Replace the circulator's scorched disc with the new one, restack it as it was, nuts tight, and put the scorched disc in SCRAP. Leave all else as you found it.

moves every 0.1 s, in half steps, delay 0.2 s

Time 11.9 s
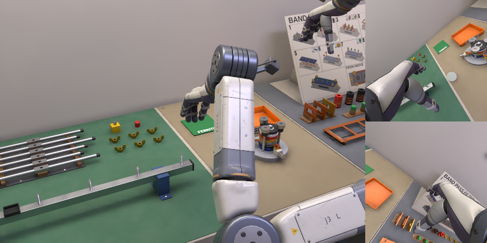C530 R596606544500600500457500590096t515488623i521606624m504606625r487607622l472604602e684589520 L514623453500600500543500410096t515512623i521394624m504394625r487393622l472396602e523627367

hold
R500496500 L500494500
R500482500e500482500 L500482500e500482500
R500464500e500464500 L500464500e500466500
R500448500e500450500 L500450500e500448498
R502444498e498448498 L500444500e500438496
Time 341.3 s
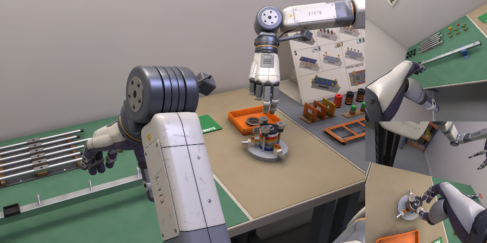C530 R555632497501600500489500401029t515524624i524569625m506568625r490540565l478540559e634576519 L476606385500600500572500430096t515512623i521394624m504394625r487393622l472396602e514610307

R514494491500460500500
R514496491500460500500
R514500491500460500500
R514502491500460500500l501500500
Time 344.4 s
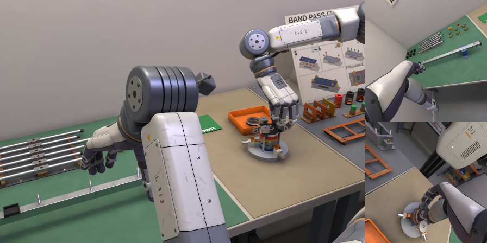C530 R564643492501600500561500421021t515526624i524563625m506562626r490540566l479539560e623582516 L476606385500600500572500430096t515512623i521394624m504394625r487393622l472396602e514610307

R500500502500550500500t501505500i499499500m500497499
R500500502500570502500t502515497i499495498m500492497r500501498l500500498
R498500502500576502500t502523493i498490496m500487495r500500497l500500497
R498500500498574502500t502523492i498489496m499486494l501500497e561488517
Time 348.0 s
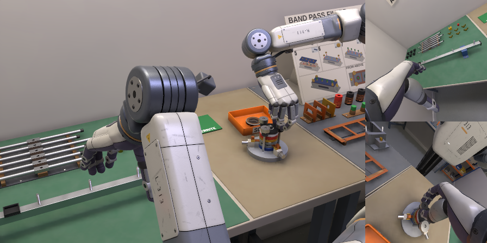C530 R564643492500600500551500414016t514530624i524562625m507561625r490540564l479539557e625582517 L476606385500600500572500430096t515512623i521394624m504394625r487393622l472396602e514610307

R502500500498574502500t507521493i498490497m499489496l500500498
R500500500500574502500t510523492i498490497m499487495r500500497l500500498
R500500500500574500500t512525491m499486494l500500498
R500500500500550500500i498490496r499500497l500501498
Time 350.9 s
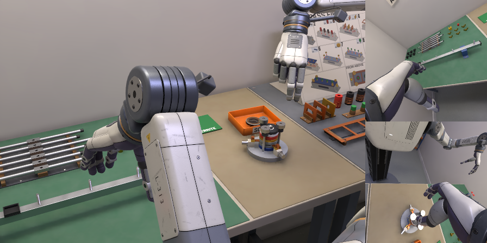C530 R568616487500600500474500403060t515509625i524584625m506584625r490540566l479539559e650567520 L476606385500600500572500430096t515512623i521394624m504394625r487393622l472396602e514610307

hold
hold
hold
hold
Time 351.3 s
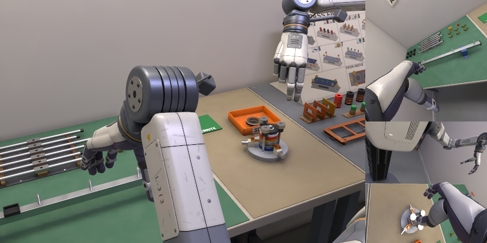C530 R568616487500600500474500403060t515509625i524584625m506584625r490540566l479539559e650567520 L476606385500600500572500430096t515512623i521394624m504394625r487393622l472396602e514610307

hold
hold
hold
hold
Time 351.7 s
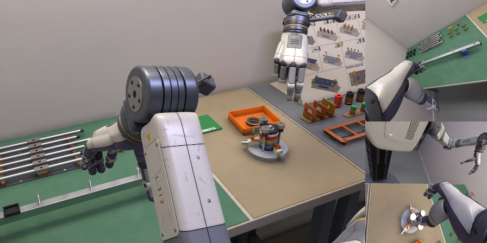C530 R568616487500600500474500403060t515509625i524584625m506584625r490540566l479539559e650567520 L476606385500600500572500430096t515512623i521394624m504394625r487393622l472396602e514610307

done
